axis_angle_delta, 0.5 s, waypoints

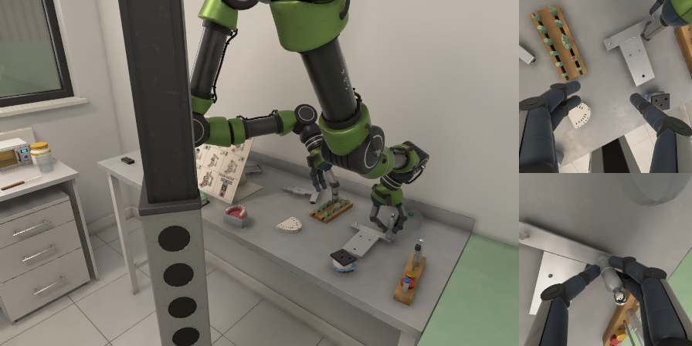R 519 54 51, 20 -9 -98, 89 -40 22, 10, tips 0 -15 145, 12 12 146, -12 12 147. L 345 150 151, 25 -7 -97, 8 -99 9, 69, tips 0 44 145, 12 -43 147, -12 -43 147. Base. Camera -89 -716 639, 22 88 -41, 97 -24 0

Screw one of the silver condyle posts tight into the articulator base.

right position: 0.2 0.2 -0.1; rotation: 0.00 -0.01 -1.00 64.1; gripper: 0.0; thumb: 0.0 0.8 -0.3; index: 0.0 -0.8 -0.3; middle: 0.0 -0.8 -0.3
left position: 0.0 0.0 0.0; gripper: 7.0; thumb: 0.0 0.0 0.0; index: 0.0 0.0 -0.1; middle: 0.0 0.0 -0.1
base: 0.0 0.0 0.0
